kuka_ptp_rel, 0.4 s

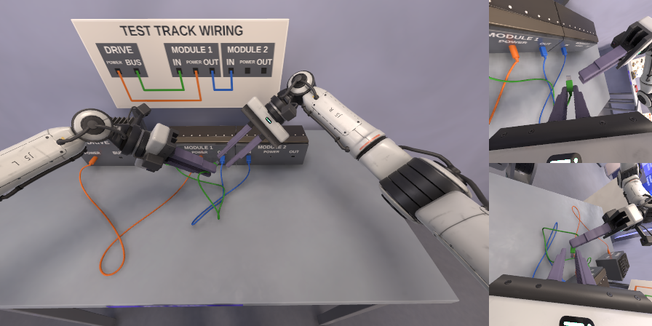R joints 71 7 -54 51 -77 89 -126, 520 77 150, -31 71 -63, 36 70 62, 23. L joints 57 58 -58 105 -74 57 33, 493 122 131, 20 -75 -64, -10 -66 74, 15. Torso joints 378. Base. Head 3 45. Camera 152 5 500, 71 4 -70, 6 -100 0

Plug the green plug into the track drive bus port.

R: PTP_REL {A1 1.87, A2 8.94, A3 -0.36, A4 10.11, A5 -1.88, A6 2.15, A7 3.18}
R: GRIP(59.8)
L: PTP_REL {A1 0.61, A2 7.65, A3 -0.81, A4 2.36, A5 -7.47, A6 2.16, A7 0.57}
L: GRIP(0.0)
